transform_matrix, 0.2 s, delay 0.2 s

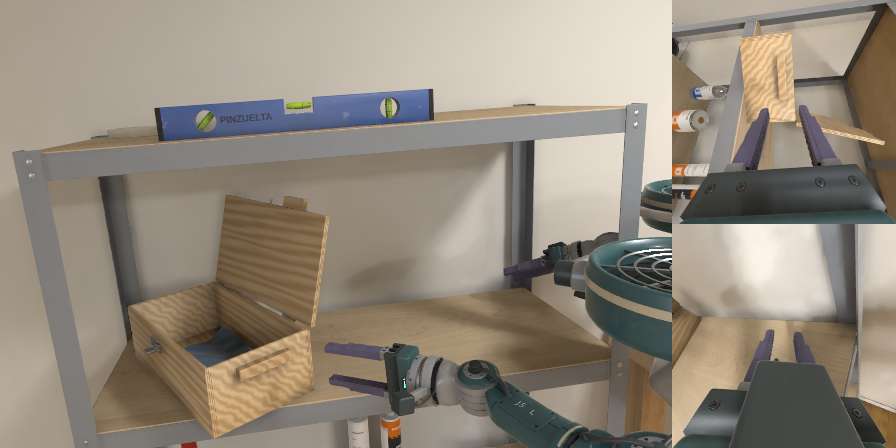R 505 -251 75, 91 -6 -40, -29 -79 -54, 29. L 587 353 104, 99 10 -7, 7 1 100, 44. Camera 121 933 510, 59 -77 -23, -80 -60 -7
right matrix: 0.286 -0.287 0.914 0.505 -0.608 -0.792 -0.058 -0.251 0.741 -0.539 -0.401 0.075; gripper: 0.029
left matrix: -0.101 0.071 0.992 0.587 0.995 0.009 0.100 0.353 -0.002 0.997 -0.071 0.104; gripper: 0.044

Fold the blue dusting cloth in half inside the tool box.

done
